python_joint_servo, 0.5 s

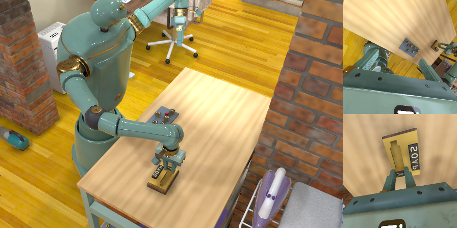R joints 103 36 -91 56 -124 108 -107, 651 -326 59, 1 1 -100, -100 -4 -1, 23. L joints 150 57 -97 119 156 -101 119, 411 185 310, 22 -31 -92, 35 -86 37, 110. Torso joints 239. Base. Camera 1021 -1075 1185, -32 64 -70, 87 49 4
right.servo_j([1.792, 0.623, -1.580, 0.975, -2.164, 1.885, -1.862])
right.gripper.move(0.023)
left.servo_j([2.613, 0.997, -1.698, 2.070, 2.720, -1.756, 2.078])
left.gripper.move(0.110)
torso.move(0.239)
base.move(0.000, 0.000, 0.000)

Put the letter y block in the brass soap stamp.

right.servo_j([1.766, 0.621, -1.575, 0.976, -2.162, 1.858, -1.846])
right.gripper.move(0.000)
